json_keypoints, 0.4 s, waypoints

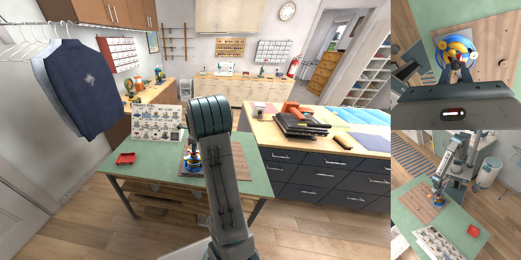R 569 -53 998, 0 0 -100, 87 -50 0, 24. Base. Camera 23 122 1539, 78 -26 -57, -31 -95 0
{"arm": {"points": [568.9, -53.0, 1118.3, 549.8, -42.3, 998.3, 587.5, -64.1, 998.2]}, "base": [0.0, 0.0, 0.000]}

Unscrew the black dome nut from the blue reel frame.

{"arm": {"points": [567.0, -50.8, 1118.8, 558.0, -54.2, 998.7, 576.2, -45.9, 998.8]}, "base": [-0.1, 0.0, 0.001]}
